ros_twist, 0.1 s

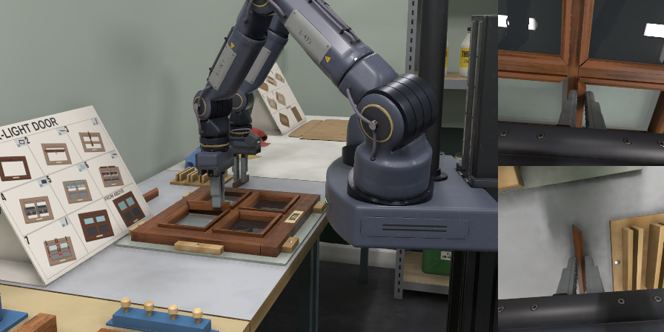R 416 -409 23, 0 0 -100, 96 -27 0, 11. L 423 -62 53, -4 1 -100, 21 98 1, 11. Base. Camera 200 1331 460, 11 -97 -22, -99 -11 -1

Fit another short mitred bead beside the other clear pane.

right_twist: {linear: {x: 0.000, y: 0.000, z: 0.000}, angular: {x: 0.00, y: 0.00, z: 0.00}}
right_gripper: {position: 0.000}
left_twist: {linear: {x: 0.007, y: -0.006, z: -0.010}, angular: {x: 0.00, y: 0.00, z: 0.00}}
left_gripper: {position: 0.000}
cmd_vel: {linear: {x: 0.000, y: 0.000}, angular: {z: 0.00}}
